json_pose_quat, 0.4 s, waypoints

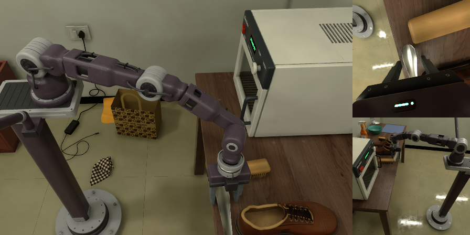R 625 -271 17, 0 -11 -99, 100 7 0, 63. Camera 468 -675 843, 2 67 -74, 100 -4 -1
{"arm": {"position": [0.625, -0.271, 0.017], "rotation": [0.038, 0.681, 0.730, -0.038], "gripper": 0.063}}

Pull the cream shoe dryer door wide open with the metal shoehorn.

{"arm": {"position": [0.625, -0.271, 0.014], "rotation": [0.039, 0.681, 0.730, -0.037], "gripper": 0.023}}
